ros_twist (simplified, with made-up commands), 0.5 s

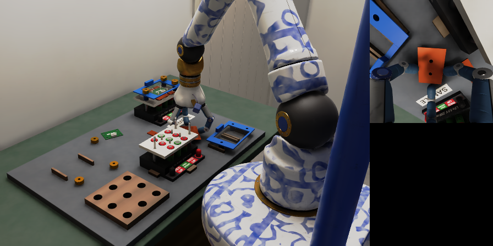R 459 -169 33, 0 0 -100, 94 34 0, 46, tips 0 -36 136, 27 18 133, -22 13 130. Base. Camera -161 666 630, 53 -70 -48, -79 -61 2

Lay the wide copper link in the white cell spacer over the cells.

twist: {linear: {x: 0.000, y: 0.000, z: 0.016}, angular: {x: 0.00, y: 0.00, z: 0.01}}
gripper: {position: 0.031}
thumb: {thumb_x: 0.000, thumb_y: 0.000, thumb_z: 0.000}
index: {index_x: 0.000, index_y: 0.000, index_z: 0.000}
middle: {middle_x: 0.000, middle_y: 0.000, middle_z: 0.000}
cmd_vel: {linear: {x: 0.000, y: 0.000}, angular: {z: 0.000}}
